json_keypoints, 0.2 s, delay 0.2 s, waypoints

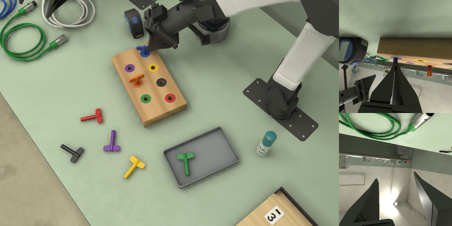R 354 -308 124, 89 25 -38, -37 89 -27, 75. L 193 -38 57, 59 -52 -61, 66 75 0, 3. Camera 542 422 795, -30 -35 -89, -73 69 -2
{"right": {"points": [247.6, -337.9, 169.6, 371.8, -349.9, 136.7, 336.9, -265.3, 111.3]}, "left": {"points": [122.5, 24.8, 130.6, 201.0, -29.5, 56.9, 185.5, -46.9, 56.9]}}

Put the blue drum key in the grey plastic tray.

{"left": {"points": [123.5, 31.4, 165.1, 200.7, -24.5, 91.6, 187.4, -39.4, 91.6]}}
